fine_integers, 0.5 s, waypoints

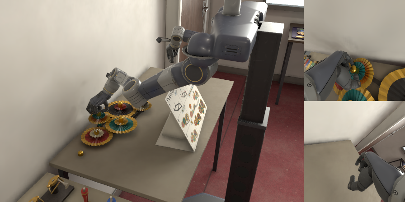R 438 -480 1000, -1 1 -100, 53 -85 -1, 22, tips 17 21 106, 17 73 107, 7 43 74, -10 40 66, -21 39 60. L 632 49 878, 0 0 -100, -72 -69 0, 19, tips 17 -23 106, 17 -71 108, 6 -43 74, -10 -40 66, -22 -40 59. Base. Camera -148 1166 1735, 34 -79 -50, -92 -40 0
43802,-47984,100010,-30066,-8688,80,2219,1653,2089,10628,1711,7298,10743,663,4317,7373,-964,4038,6609,-2140,3885,5978,63220,4928,87798,28873,-12337,73,1919,1700,-2290,10621,1694,-7112,10794,632,-4306,7402,-1016,-4020,6582,-2155,-3979,5880,0,0,0

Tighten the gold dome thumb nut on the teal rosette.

43781,-47954,100045,-30075,-8694,79,2214,1663,2090,10630,1711,7284,10738,664,4383,7312,-968,4047,6560,-2123,3883,5987,63084,4954,87820,30452,-7593,-2,1953,1694,-2298,10617,1690,-7168,10821,634,-4355,7346,-1018,-4030,6547,-2078,-3880,5959,2,-10,2
